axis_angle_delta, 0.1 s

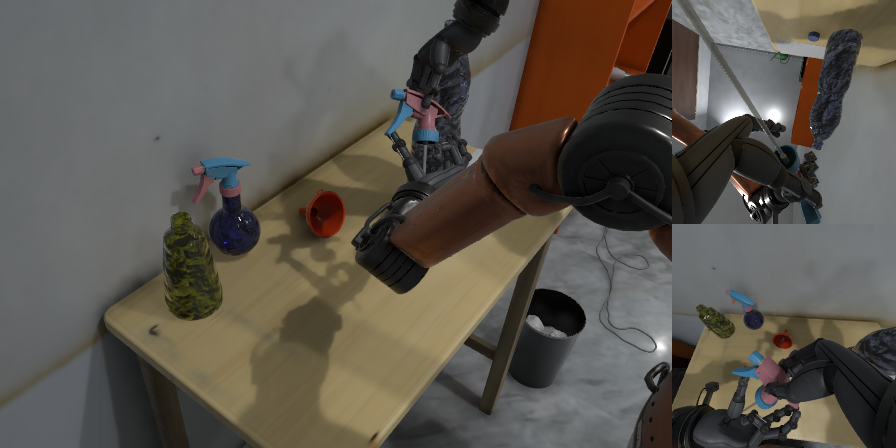R 614 4 1028, -22 70 -68, 79 -28 -54, 12, tips 13 27 106, 17 52 107, 2 51 107, -10 69 102. L 593 19 982, 71 -59 38, 52 81 27, 81, tips 13 12 103, 20 -88 105, 6 -89 105, -8 -34 55. Camera 249 670 1421, 47 -62 -63, -78 -62 3

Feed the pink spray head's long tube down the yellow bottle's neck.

right position: 0.0 0.0 0.0; rotation: -0.93 0.22 -0.29 0.1; gripper: 0.0; thumb: 0.2 2.1 -0.7; index: 0.0 -1.3 -0.4; middle: 0.1 -1.2 -0.5
left position: -0.5 0.4 -0.2; rotation: 0.77 -0.58 0.27 0.1; thumb: -0.2 0.1 -0.1; index: 0.0 -0.1 0.0; middle: 0.0 0.0 0.0; ring: 0.0 0.0 0.0
